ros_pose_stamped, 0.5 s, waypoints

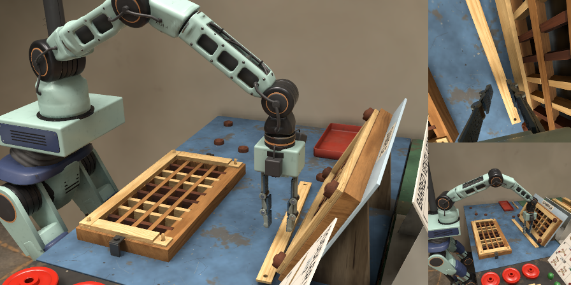R 642 -53 63, 1 0 -100, 100 1 1, 39. Base. Camera 941 -994 658, -40 83 -38, 91 42 -3
pose: {position: {x: 0.6417, y: -0.0528, z: 0.0625}, orientation: {x: 0.702, y: 0.712, z: 0.003, w: 0.001}}
gripper: {position: 0.0390}
base: {forward: 0.0000, left: 0.0000, turn_left: 0.000}

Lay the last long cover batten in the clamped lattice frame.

pose: {position: {x: 0.6309, y: -0.0273, z: 0.0659}, orientation: {x: 0.697, y: 0.717, z: 0.002, w: 0.001}}
base: {forward: -0.0001, left: 0.0003, turn_left: 0.000}
